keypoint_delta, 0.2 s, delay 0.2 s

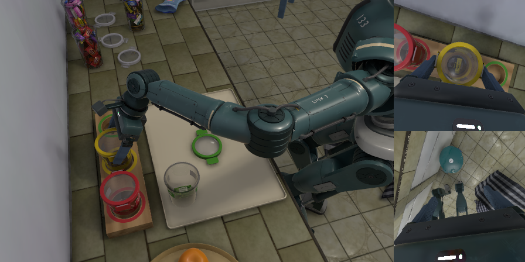R 321 578 1062, 0 100 0, 48 0 88, 110. L -219 660 504, -47 87 -17, -32 1 95, 98. Base. Camera 772, 0 77 64, 100 0 0

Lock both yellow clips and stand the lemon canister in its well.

R500500500 L501509500503501491497501510 B500500500
